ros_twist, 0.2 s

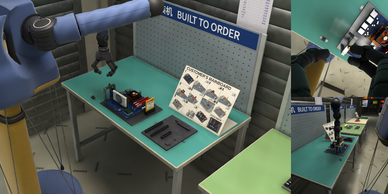R 531 -118 186, -1 1 -100, 41 -91 -1, 44, tips 0 -34 159, 15 32 160, -15 31 160. Base. Camera -777 -1670 1309, 62 56 -54, 67 -74 1

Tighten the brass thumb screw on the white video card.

twist: {linear: {x: 0.002, y: 0.019, z: 0.014}, angular: {x: 0.01, y: -0.02, z: 0.27}}
gripper: {position: 0.045}
thumb: {thumb_x: 0.000, thumb_y: 0.000, thumb_z: 0.000}
index: {index_x: 0.000, index_y: 0.000, index_z: 0.000}
middle: {middle_x: 0.000, middle_y: 0.000, middle_z: 0.000}
cmd_vel: {linear: {x: 0.000, y: 0.000}, angular: {z: 0.00}}
